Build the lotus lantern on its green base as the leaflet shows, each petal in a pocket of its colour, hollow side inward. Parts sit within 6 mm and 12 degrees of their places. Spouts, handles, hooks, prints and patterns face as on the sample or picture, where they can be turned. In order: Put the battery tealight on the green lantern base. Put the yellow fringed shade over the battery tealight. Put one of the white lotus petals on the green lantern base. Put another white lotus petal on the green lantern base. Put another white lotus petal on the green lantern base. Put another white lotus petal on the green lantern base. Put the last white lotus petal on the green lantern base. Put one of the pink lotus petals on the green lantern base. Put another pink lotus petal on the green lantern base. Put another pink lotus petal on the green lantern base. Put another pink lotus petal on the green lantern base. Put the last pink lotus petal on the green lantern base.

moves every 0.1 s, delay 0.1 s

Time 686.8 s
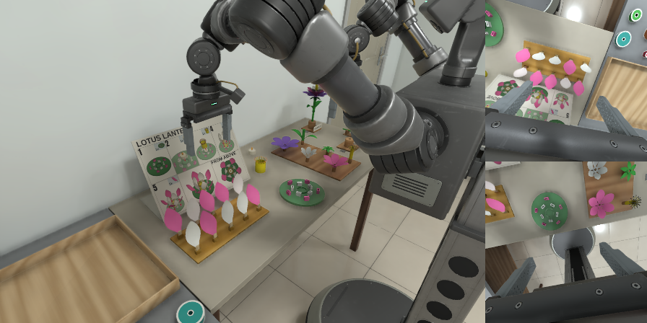C529 R577576469500600500568500573110e616496518 L478580414500600500432500427110e510502360

hold
R500499500 L500499500
R500496500e500496500 L500495500e500496500
R500491500e500491500 L500491500e500491500
R501486500e500486500 L500486500e500485500
R501482500e500482501 L501482500e500482500
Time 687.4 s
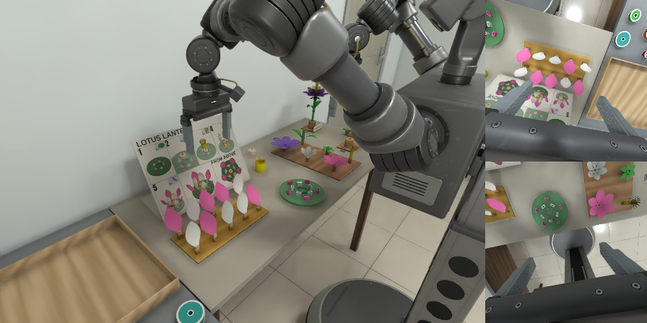C529 R577574469500600500568500573110e617493518 L477577414500600500432500427110e510498360

R501478500e500478500 L501477500e500478500
R500474500e501476500 L500474500e501476500
R500472500e502474499 L500472500e502475501
R500473500e502475499 L500474500e502476501
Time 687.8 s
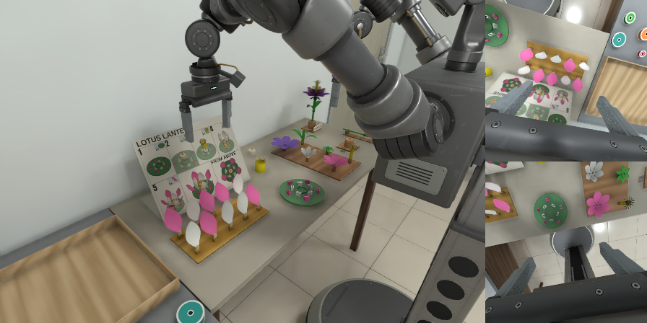C529 R577564469500600500569500573110e617484518 L477568414500600500432500427110e510489360

R500476500e501477500 L501476500e501477500
R500478500e500478500 L500478500e500478500
R500480500e499479501 L500479500e499479500
R500479500e499478500 L500479500e499478500
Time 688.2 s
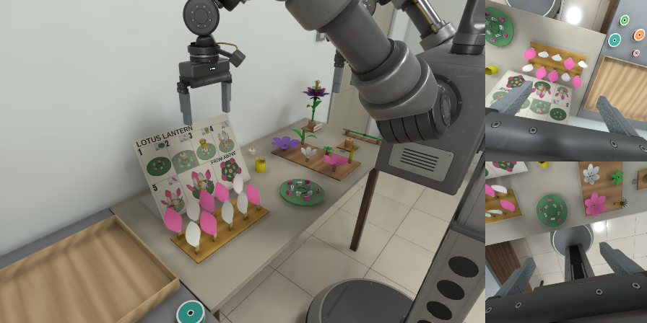C529 R577555469500600500569500573110e617475518 L478558414500600500432500427110e510480360

R500477500e500477500 L501477500e500477500
R500477500e500477500 L501478500e500477500
R501478500e500478500 L501477500e500478500
R501478500e500478500 L500478500e500478500
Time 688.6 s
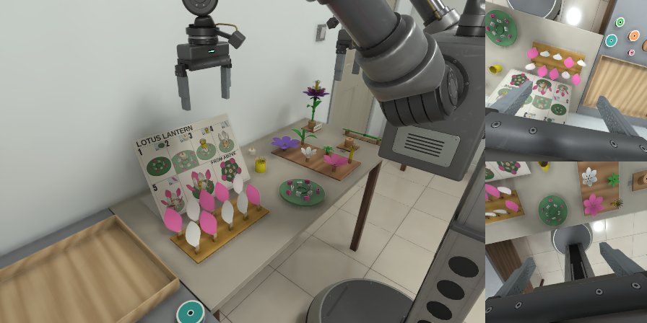C529 R577546469500600500568500573110e617465518 L478549414500600500432500427110e510471360

R500477500e500478500 L500477500e500478500
R500478500e500478500 L500478500e500478500
R500479500e500478500 L500478500e500478500
R501478500e500478500 L500478500e500478500
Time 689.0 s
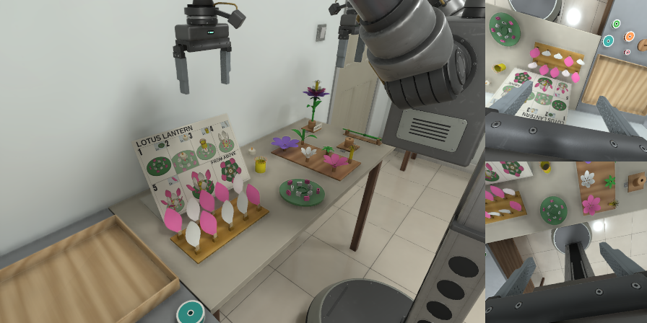C529 R577537469500600500568500573110e617457518 L478540414500600500432500427110e510462360

R500478500e500478500 L500478500e500478500
R500478500e500478500 L500478500e500478500
R500478500e500478500 L500478500e500478500
R500479500e499479501 L500479500e500478500
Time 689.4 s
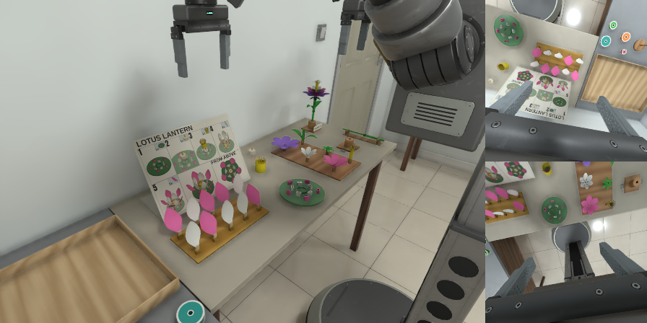C529 R577528469500600500568500573110e617448518 L477531414500600500432500427110e510453360

R500478500e500478500 L501478500e500478500
R500478500e500478500 L501478500e500478500
R501477500e500478500 L501477500e500478500
R501478500e500478501 L500478500e499478500
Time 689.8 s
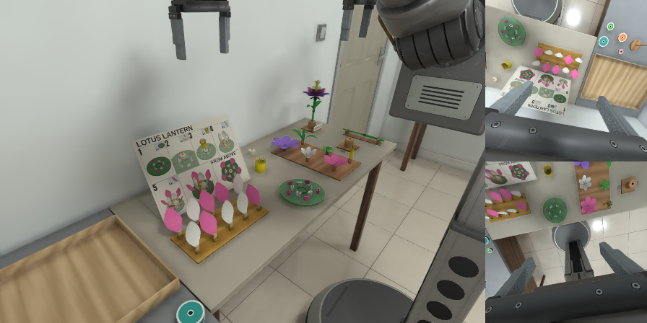C529 R577519469500600500568500573110e617439518 L478522414500600500432500427110e510444360

R500478500e500477500 L500478500e499478500
R500477500e500477500 L500477500e500477500
R500479500e499478500 L500478500e500478500
R500482500e498480501 L500482500e498480500
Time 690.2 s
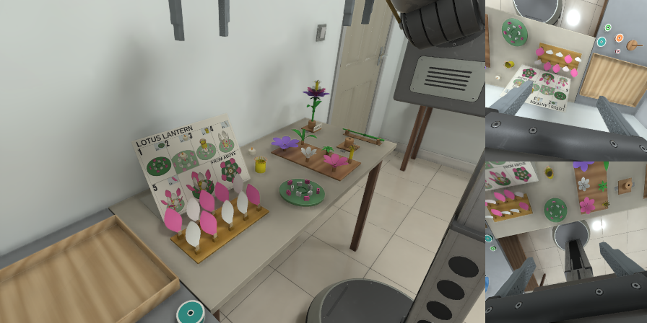C529 R577510469500600500568500573110e617430518 L478513414500600500432500427110e510435360

R500487501e497484502 L501487500e497484499
R500492501e498490501 L500492501e498490499
hold
hold
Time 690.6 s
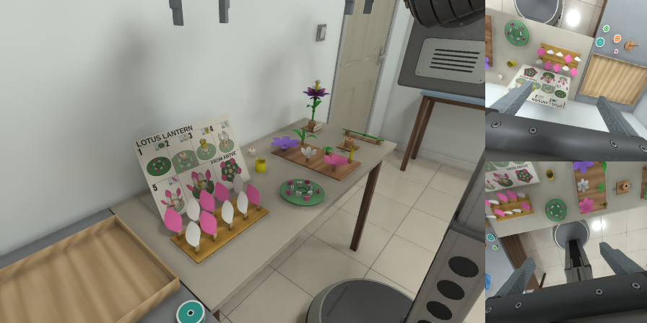C529 R577506469500600500568500573110e616425519 L478509414500600500432500427110e509431360

R501499500
hold
hold
hold
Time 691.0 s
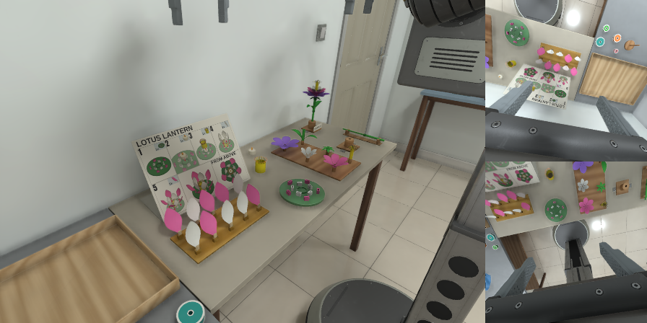C529 R577506469500600500568500573110e616425519 L477509414500600500432500427110e509431360

R500499500 B501500497
B503500486
B507500471
B511500457
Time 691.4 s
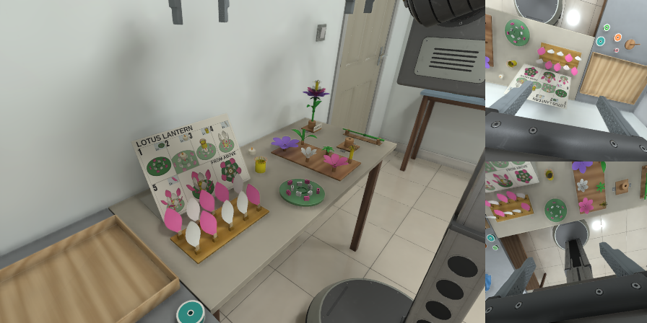C529 R578505470500600500570500571110e620425520 L477509418500600500430500429110e506431366

L500499505 B514499445
L500500506 B516499436
R501500504 B517499431
L502499501 B518499428
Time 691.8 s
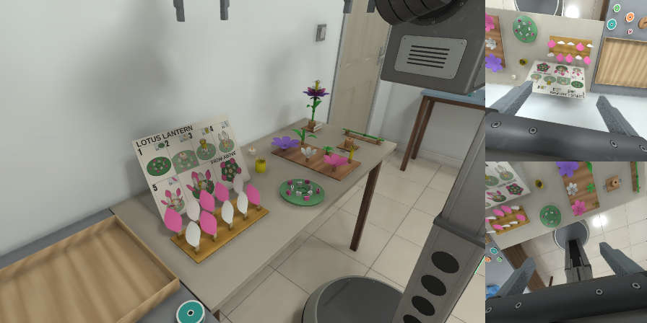C529 R584506485500600500581500558110e635425526 L475509451500600500419500442110e495431396

B518499427
B517499432
B515499438
B513499449
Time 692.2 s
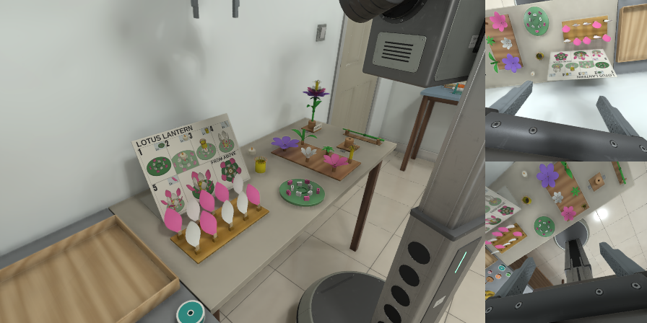C529 R595505500500600500592500539110e653425530 L482509490500600500408500460110e489430431

B510499459
B506500475
L499499496 B503500489
R499499495 L498499494
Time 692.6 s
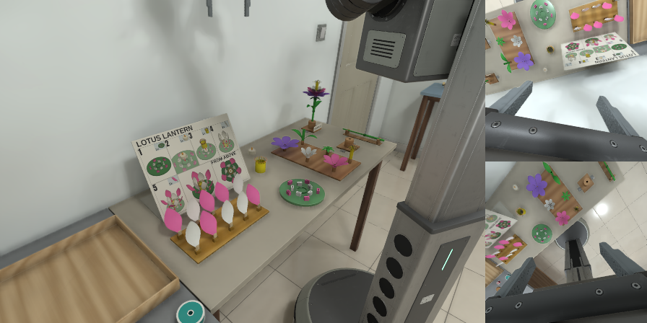C529 R602506507500600500596500529110e661425530 L488509509500600500405500470110e489430446

hold
hold
hold
hold
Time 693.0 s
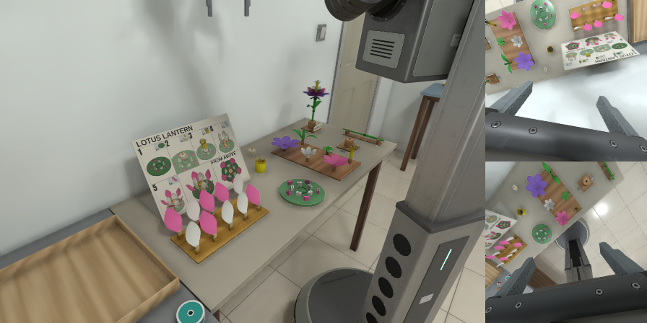C529 R602505506500600500596500529110e660425530 L487509507500600500405500470110e489431445

hold
hold
hold
R508500503500501500500 L499507492501499499460
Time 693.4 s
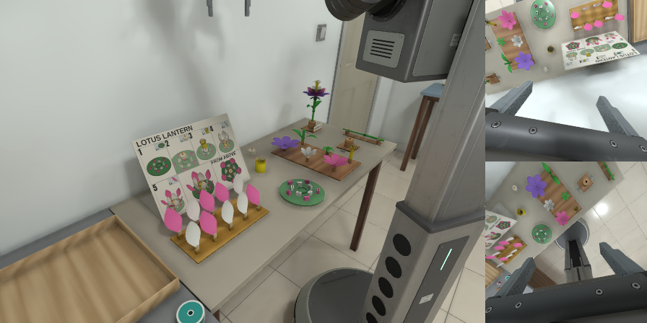C529 R602505507500600500596500529110e660425530 L488509508500600500405500470110e489431445

R518500509500503500500 L498515485503499498460e489508479
R529500514500505500500 L497524475504498497460e483514466
R534499516500505500500 L497529468505497496463
R537499517500505500500e540500507 L497534462506497496500
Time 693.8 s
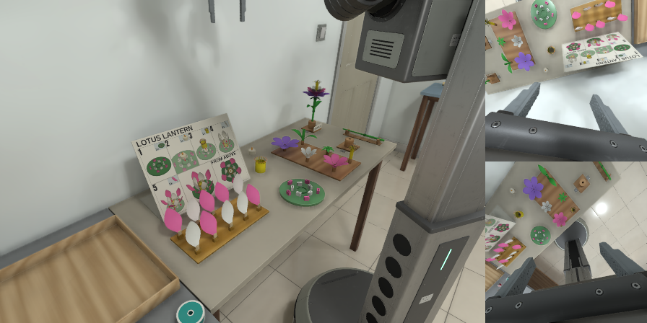C529 R610505511500600500597500525110e671426534 L486516501503600504405504468072e482437434

R536500516500506500500e542495499 L495537460506497495500e474541450
R536500516500506500500e543496497 L494539459506496495500e480543448
R535500517500506499500 L495539459505496495500e487540449
R534500517500505499500 L496537462504497496500e493534453
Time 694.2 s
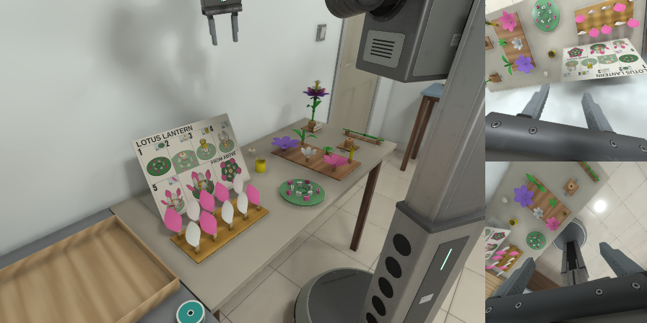C529 R624505517500600500598500517110e688425534 L484531485509599513408513464056e474454412

R532500516500505500500 L497535464504498497500e502521457
R527500513500504500500 L497536465503497497500e506514459
R522500510500503500500 L496539462503496497500e510508462
R513499506 L497544466503496497500
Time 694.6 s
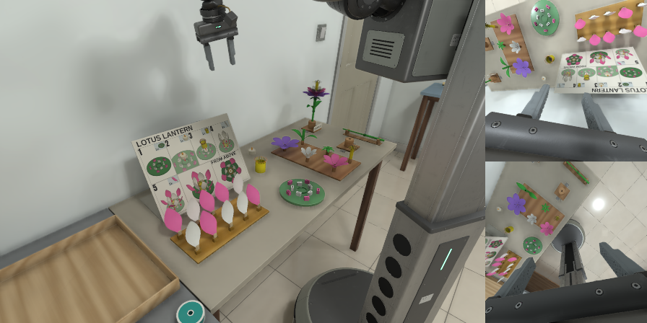C529 R636506523500600499599500511110e700428534 L483545471514597519410520462056e475461396

R504499502501501499500 L499550473502496497500
L504552492501497497500
L508550514501497497500
R499501502 L512542533500497498500
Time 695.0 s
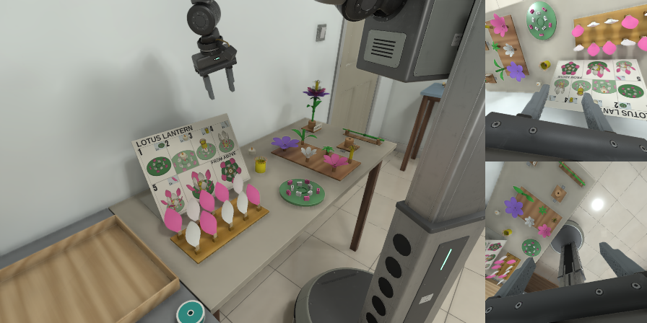C529 R638505524500600500600500510110e701427534 L484565464517596523413525459056e473470395

L516533544500496499500
L517525549499496500500
L517522550499496500500
L516521551498497500500e496574552
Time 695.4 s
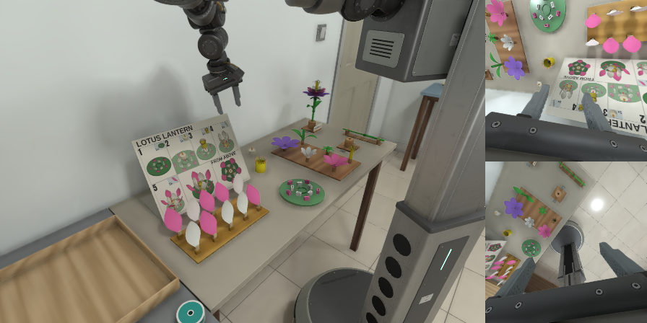C529 R638505524500600500600500510110e700428534 L490578481517596524415527454056e466498410

L516522551498497501500e501558557
L516521552497497502500e504540562
L516521551496496502500e507526564
L516521551496496502500e510517565
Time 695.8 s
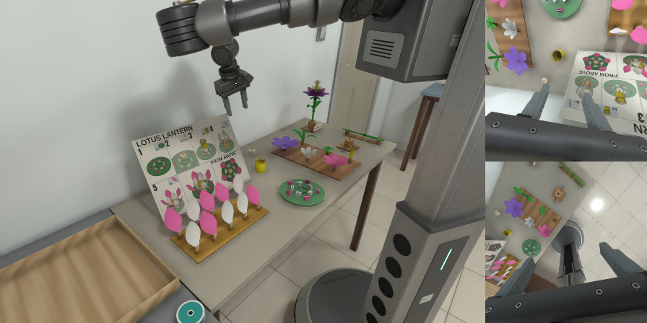C529 R638505524501600500600499510110e700428534 L496587502516596521417525450056e467517434

L516521550496497503500e512508564
L516521550495497503500e515501565
L515521550495497504500e520496567
L514523549495496504500e525496565
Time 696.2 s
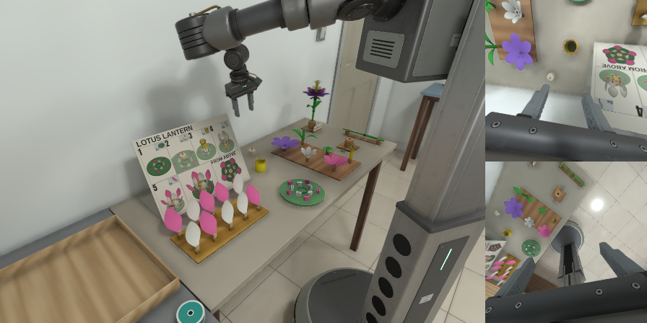C529 R638505524501600500600499510110e700428534 L502595522512598515419518444056e473518460

L513526547494496504500e531503561
L513533543494496504500e537512557
L512539538494497505500
L509546530494497505500
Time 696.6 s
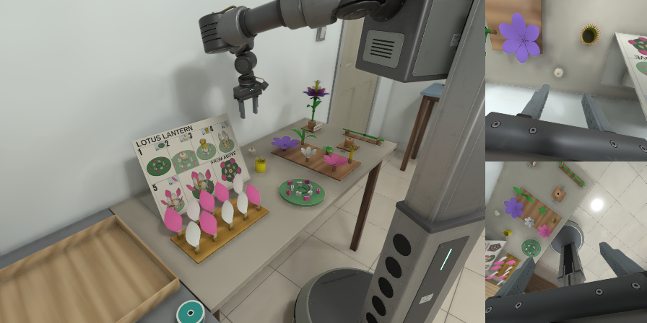C529 R638505524501600500600499510110e700428534 L507607541506600507421509439056e487521484

L507551522494497504500
L505552513496498503500
L504549507
L502541503
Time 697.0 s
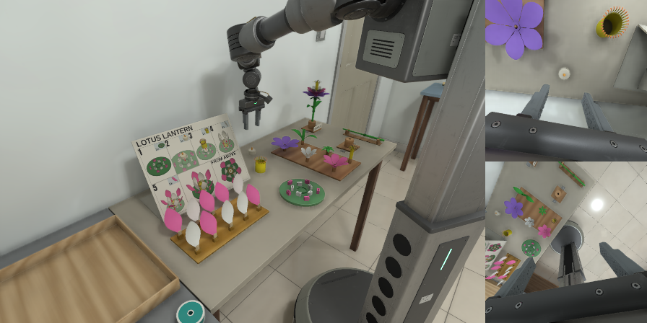C529 R638505524500600500600499510110e700428534 L510626549500600500423500436056e505531496

L501531499
L500519498
hold
hold
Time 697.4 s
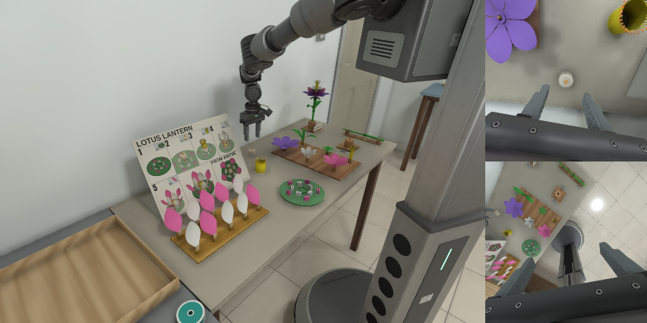C529 R638505524500600500600499510110e700428534 L510637550500600500423500436056e511536498

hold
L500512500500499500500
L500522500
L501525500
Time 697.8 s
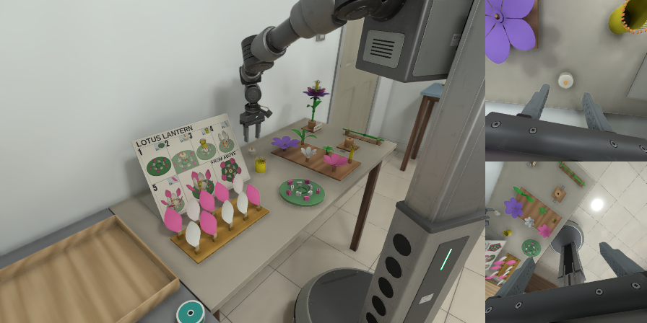C529 R638505524500600500600499510110e700428534 L510640550500600500423500436056e516538499

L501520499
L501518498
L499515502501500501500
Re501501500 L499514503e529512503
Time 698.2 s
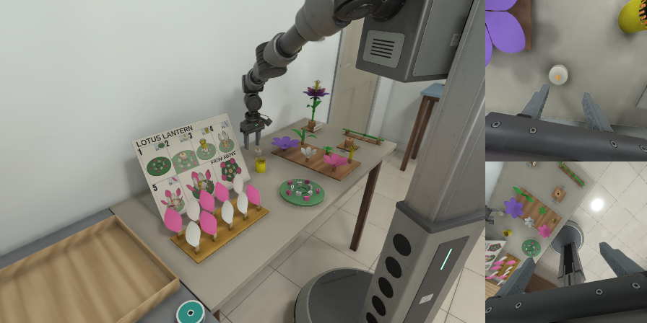C529 R638505524501600500600499510110e701428534 L510648549500600500423500436056e528543503

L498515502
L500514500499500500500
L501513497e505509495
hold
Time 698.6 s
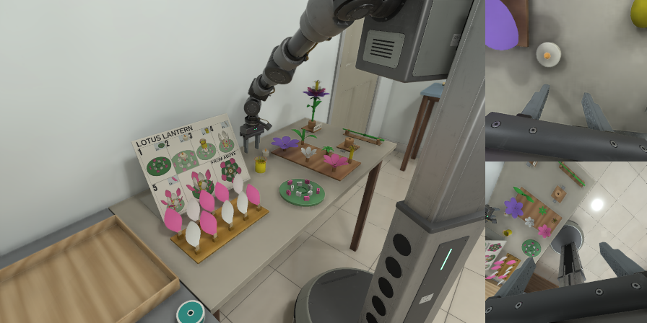C529 R638506524500600500600500510110e700428534 L510653550500600500424500435056e534547502

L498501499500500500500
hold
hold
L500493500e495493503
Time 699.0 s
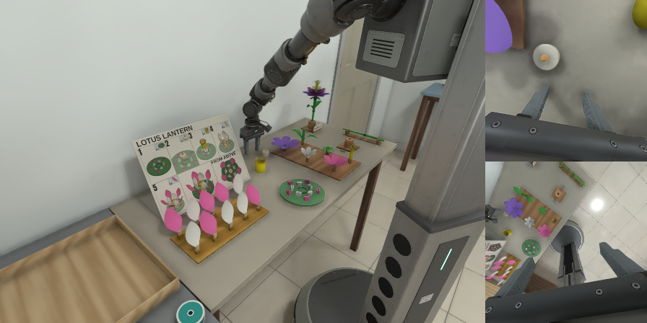C529 R638505524500600500600499510110e700428534 L510654550500600500424500436056e533547501

L500485500e490487505
L500481501500505500500e487486505
L501484499500512500500e482489501
L501487498500517500500e476494495
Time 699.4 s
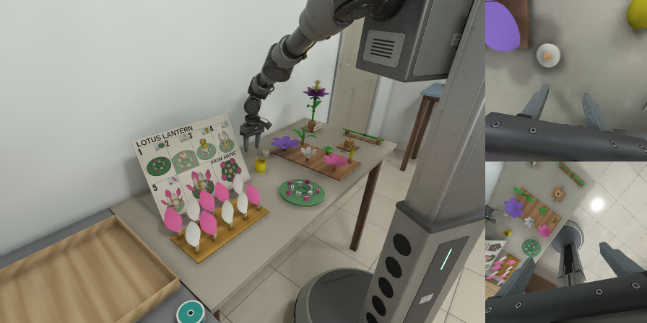C529 R638506524500600500600500510110e700428534 L510649550500600500421500439056e528542503

L500487499499520500500e475494491
L500486500499520500500e477494492
L501486501500521500500
L501487500500521499500
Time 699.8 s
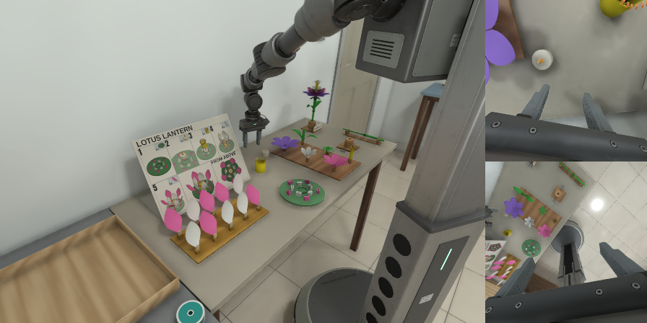C529 R638505524501600500600499510110e701428534 L510644550499600500408499462056e518540500

L502488499500521499500
L504489499500520500500
L507491498500520500500
L510492498500521500500
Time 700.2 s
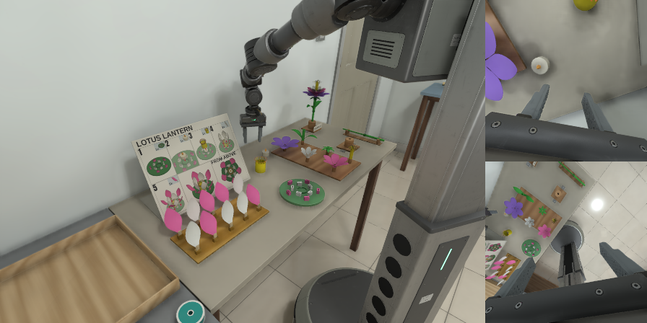C529 R638505524500600500600500510110e701428534 L511639550500600500400500490056e512537498

L511495497500521500500
L512497497500521500500
L512499497500520500500
L512500497500520500500
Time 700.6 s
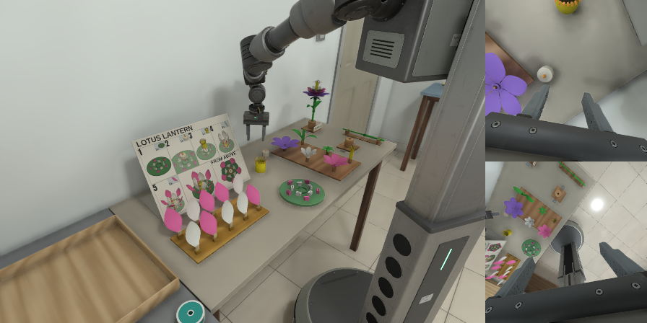C529 R638505524500600500600500510110e700428534 L515637549500600500402500519056e510536497

L512500497500520500500
L512500497500521499500
L512500497500521500500
L512501497500520500500
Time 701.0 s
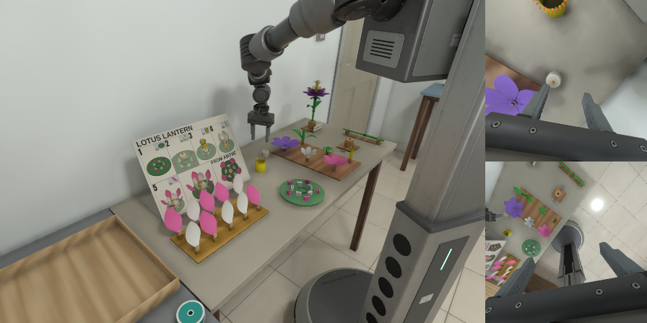C529 R638505524500600500600500510110e700428534 L520637547500600500411500546056e509535497

L512501497500520500500
L511503497500521500500
L509506498500521500500
L506509498500520500500
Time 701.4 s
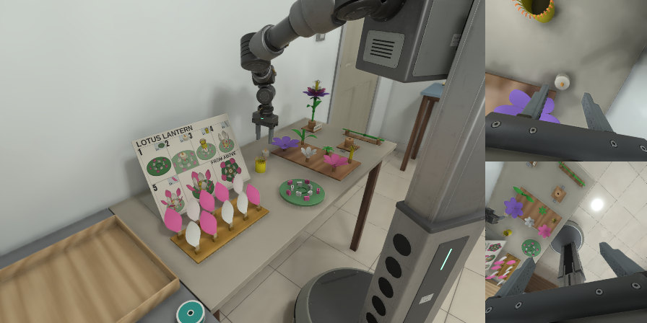C529 R638505524500600500600500510110e700428534 L525638546500600501428500570056e510535498

L503511499500520500500
L501512500500521500500
L500513500500521500500
L500514500500519500500
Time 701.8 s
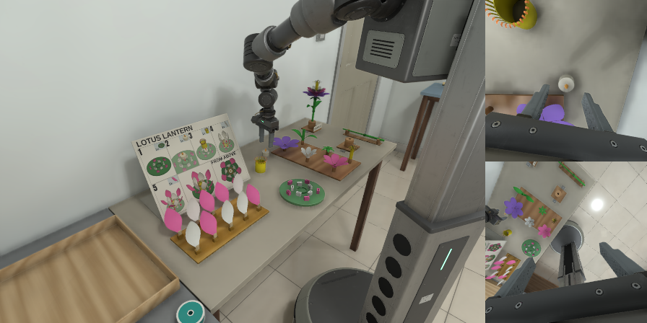C529 R638505524500600500600500510110e700428534 L526643546500600500451500587056e513536499

L500518500500515500500
L500521500500511500500
L500521500
L500517499
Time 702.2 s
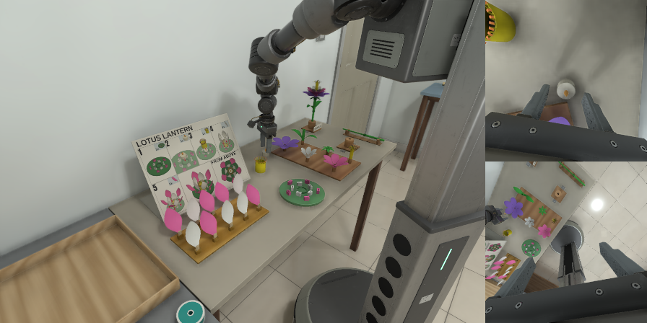C529 R638505524500600500600499510110e700428534 L526650546500600500470500595056e520541500

L500509500
hold
L500500500
L500500500
